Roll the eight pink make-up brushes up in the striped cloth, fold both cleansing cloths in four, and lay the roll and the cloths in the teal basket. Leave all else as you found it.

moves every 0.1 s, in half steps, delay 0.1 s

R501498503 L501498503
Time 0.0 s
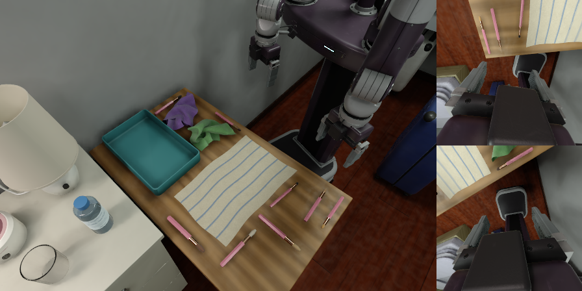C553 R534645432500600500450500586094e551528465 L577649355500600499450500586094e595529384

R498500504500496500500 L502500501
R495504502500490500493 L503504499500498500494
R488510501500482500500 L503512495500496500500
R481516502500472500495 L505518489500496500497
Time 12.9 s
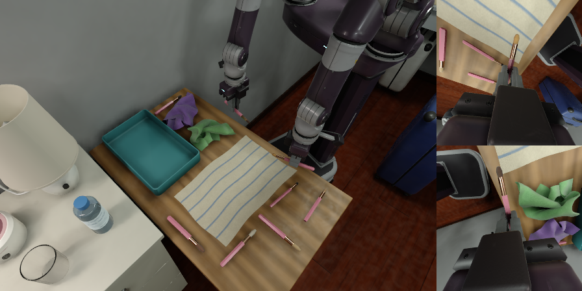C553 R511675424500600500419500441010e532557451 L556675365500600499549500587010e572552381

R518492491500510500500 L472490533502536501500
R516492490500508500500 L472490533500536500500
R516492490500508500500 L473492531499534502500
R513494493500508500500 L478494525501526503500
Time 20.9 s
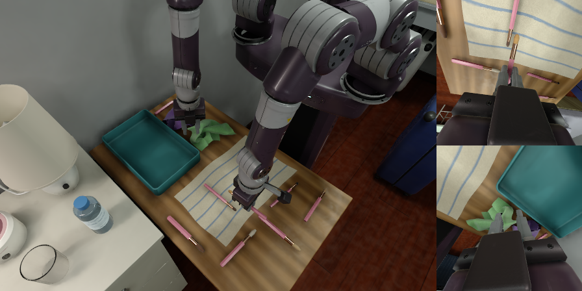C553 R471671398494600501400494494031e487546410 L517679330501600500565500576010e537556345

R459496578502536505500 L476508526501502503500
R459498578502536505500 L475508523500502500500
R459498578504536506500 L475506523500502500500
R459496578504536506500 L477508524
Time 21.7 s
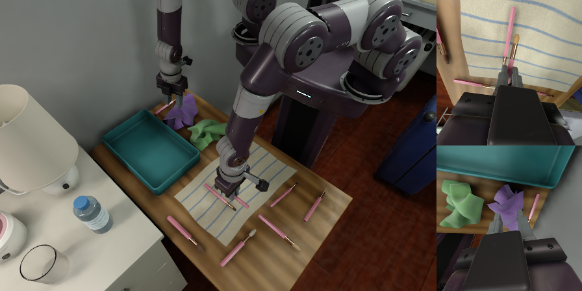C553 R453670431490599507412488545034e481547433 L506684340500600499567500574010e530561353

R455514571503534504500 L481518520
R453536562500530504500 L482522518
R454554551500524504500 L484522519500500500500
R464548536500518504500 L488518514
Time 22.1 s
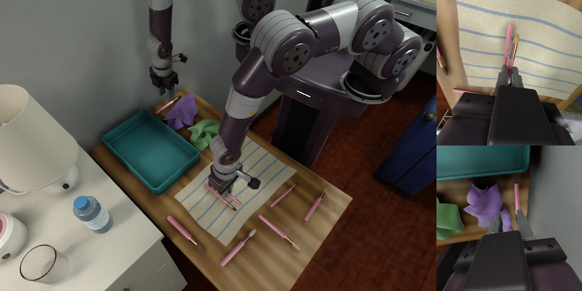C553 R443680445490599509425487564034e473556442 L501689345501600500568500574010e527566355

R476532521501512503500 L494512508
R490514511501506503500 L498504504
hold
hold
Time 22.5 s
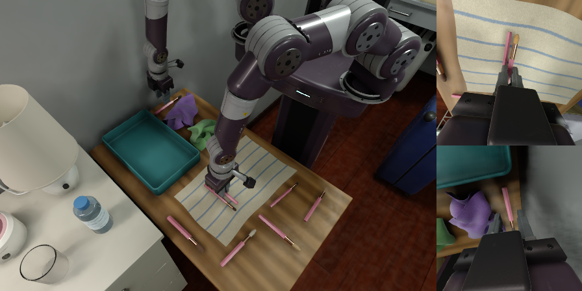C553 R440682447489599509427486567034e471560443 L500690346500600500568500574010e526568356

R502498501
hold
hold
R503498499 L504500497
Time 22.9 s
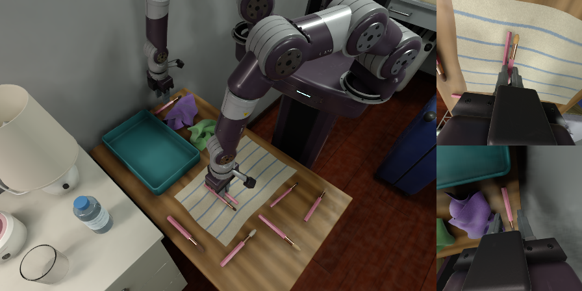C553 R440683447489599509427486567034e471561443 L500690346500600500568500574010e526568356

R504498497 L506500496
hold
hold
L502498501
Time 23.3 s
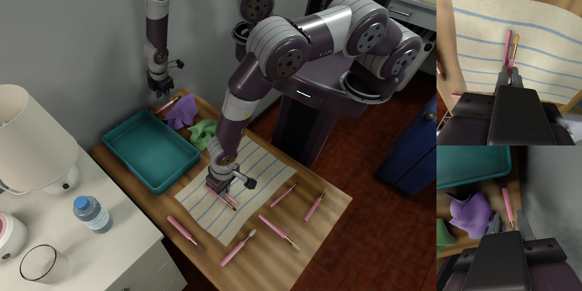C553 R440683447489599509427486567034e471561443 L501690345500600500568500574010e526568356

hold
R502500501
R502508501498500499500 L503502499
R503520504497500496500 L502506501
R501532507496500494500 L502508501
R499538506496500496497 L502510501
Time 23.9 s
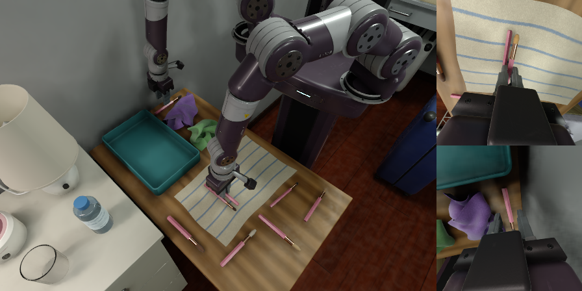C553 R440686448491599508427488567034e466564444 L501691345500600500568500574010e526570356

R501540503496500496500 L502512501
R502532501497500496500 L504510502
R504522502498500499500 L504506500
R502512501497500501500 L503502499
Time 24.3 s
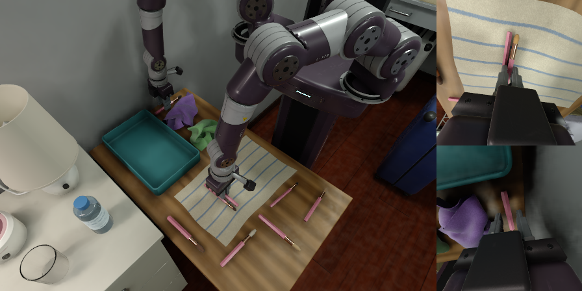C553 R439695448495600505427493568031e461570446 L501694345500600500568500574010e525572356

hold
hold
L502498501
hold
R503498499500500500497 L502498501500500500510
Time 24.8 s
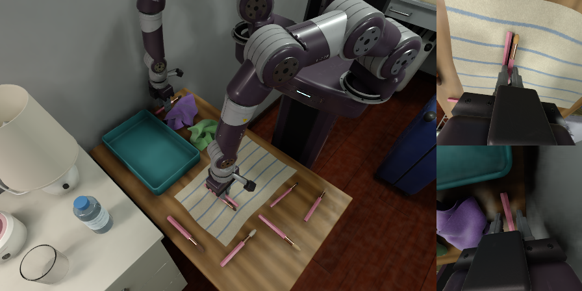C553 R439695448495600504427493568031e460571446 L501694345500600500568500574010e525572356

R503500499
R502500501500500500497
hold
R504498500500500500497
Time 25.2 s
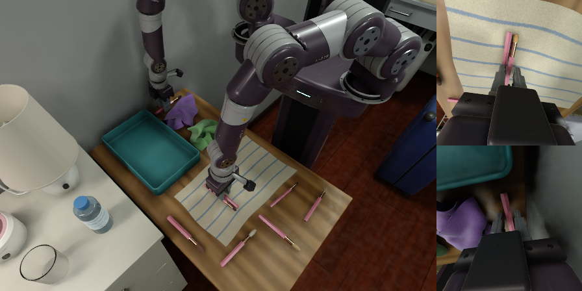C553 R439696448495600504427493568025e460571446 L501694346500600500568500574020e525572356

R504498500
R503498499500500500497
hold
R502498501500500500497
